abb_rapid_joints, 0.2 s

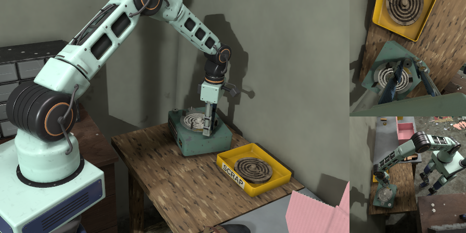R joints -6 54 -16 78 17 51 56, 622 -45 113, 0 1 -100, -95 -31 0, 35. Torso joints 428. Base. Camera -310 -622 792, 68 53 -51, 64 -77 5
MoveAbsJ [-5.6,53.6,-16.4,78.2,17.4,50.7,56.5], vmax, fine, tool0;
g_MoveTo 35.4;
Set_torso [428.1];
Set_base [0.0,0.0,0.0];

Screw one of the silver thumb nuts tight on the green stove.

MoveAbsJ [-1.6,52.8,-9.7,78.1,10.4,50.0,31.7], vmax, fine, tool0;
Set_base [-0.1,-0.1,0.0];
